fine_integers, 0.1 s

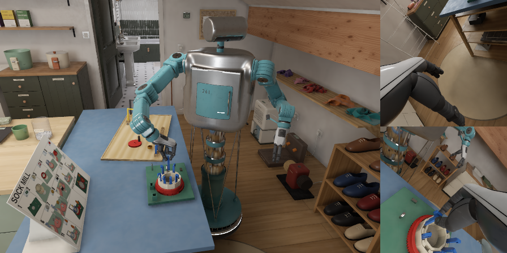R 511 -99 144, -2 3 -100, -48 88 3, 0, tips 15 37 124, 16 56 125, 7 45 62. L 192 365 89, -14 -3 -99, -99 -5 14, 96, tips 15 12 123, 21 -106 124, 4 -106 125. Base. Camera 1375 311 794, -84 -30 -45, -34 94 1
51131,-9937,14391,7789,-30287,-500,0,1531,3667,12389,1644,5619,12524,653,4520,6241,19166,36532,8948,21839,-20805,-1225,9600,1513,1195,12310,2121,-10565,12425,410,-10619,12530,0,0,0

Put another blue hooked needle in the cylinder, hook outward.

51281,-10101,14267,7774,-30360,-394,0,1690,4873,12016,1806,4397,12056,651,4519,6225,19156,36518,8957,21839,-20804,-1217,9600,1512,1195,12310,2121,-10564,12425,410,-10618,12530,1,0,-1
